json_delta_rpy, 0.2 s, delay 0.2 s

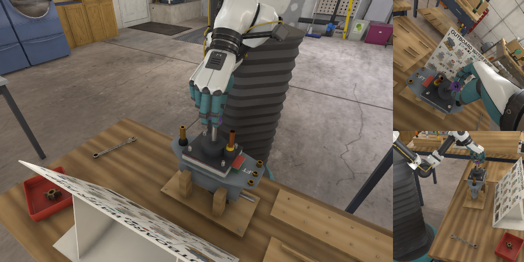R 504 -326 292, 0 0 -100, 77 -64 0, 25, tips 15 26 124, 24 65 125, 6 66 125, -10 41 61, -21 40 55. Base. Camera 891 -458 562, -77 18 -61, 21 98 1

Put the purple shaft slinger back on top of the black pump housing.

{"arm": {"position": {"x": 0.3, "y": -0.1, "z": -2.4}, "grip": 0.08, "thumb": {"thumb_x": -0.4, "thumb_y": -2.1, "thumb_z": 0.9}, "index": {"index_x": -0.1, "index_y": 1.2, "index_z": 0.1}, "middle": {"middle_x": 0.0, "middle_y": 1.4, "middle_z": 0.7}, "ring": {"ring_x": 0.3, "ring_y": 1.0, "ring_z": -1.6}, "little": {"little_x": -0.3, "little_y": 1.0, "little_z": -0.9}}}
